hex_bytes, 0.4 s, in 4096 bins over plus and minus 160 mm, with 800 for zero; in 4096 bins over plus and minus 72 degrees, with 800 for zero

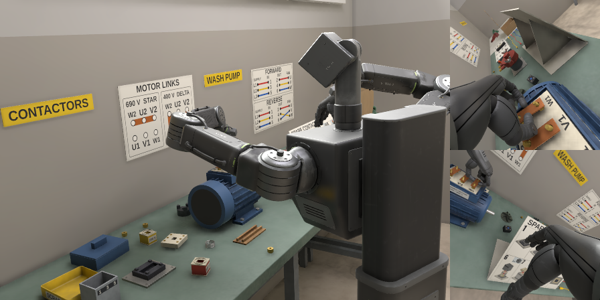R 328 297 1490, 0 100 0, -55 0 84, 81, tips 13 -10 103, 18 89 104, 3 90 105, -11 90 102, -24 88 86. L 7 414 1533, 0 100 0, -56 0 -83, 6, tips 15 -25 90, 16 -50 92, 5 -38 54, -8 -35 49, -19 -35 43. Base. Camera 599, -2 23 97, 100 7 0

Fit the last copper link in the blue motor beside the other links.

8008008008008008000008008008008008008008008008008008008008008008007FB7F8823800800800FFF800800800800800800800800800800800800800800800800800800
